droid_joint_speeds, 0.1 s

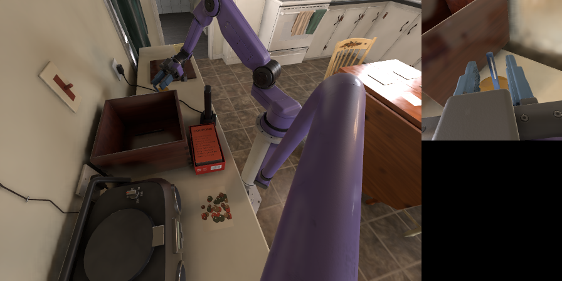R joints 35 -27 50 96 77 79 -145, 533 73 122, 6 96 -28, 100 -6 0, 38. Camera 18 477 518, 30 -51 -80, -86 -51 0

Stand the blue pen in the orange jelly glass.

[0.15, 0.13, -0.15, -0.11, -0.26, 0.24, 0.22, 0.17]
